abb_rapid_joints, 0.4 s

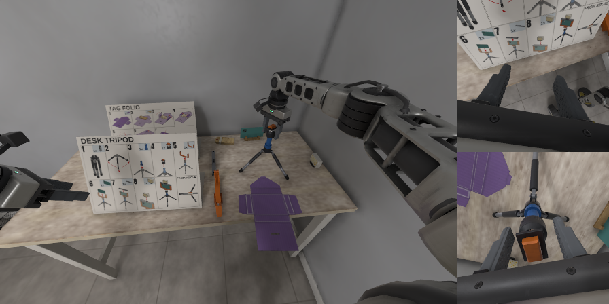R joints 88 29 -94 37 93 -85 -103, 608 -329 970, 0 0 -100, 93 37 0, 56. L joints 16 55 1 118 -108 90 -11, 433 305 1012, 40 -32 -86, -62 -78 0, 60. Torso joints 457. Base. Head -14 41. Camera 122 -20 1338, 73 -18 -66, -24 -97 0
T_ROB_R: MoveAbsJ [88.1,29.0,-94.3,37.2,93.1,-85.3,-103.4], vmax, fine, tool0;
T_ROB_R: g_MoveTo 56.0;
T_ROB_L: MoveAbsJ [15.7,55.2,0.6,118.2,-108.0,90.3,-10.5], vmax, fine, tool0;
T_ROB_L: g_MoveTo 59.9;
Set_torso [457.3];
Set_base [0.0,0.0,0.0];
Set_head [-14.0,41.2];

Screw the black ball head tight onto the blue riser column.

T_ROB_R: MoveAbsJ [88.1,29.0,-94.3,37.1,93.1,-85.3,-103.4], vmax, fine, tool0;
T_ROB_R: g_MoveTo 29.6;
Set_base [-0.1,-0.1,0.0];
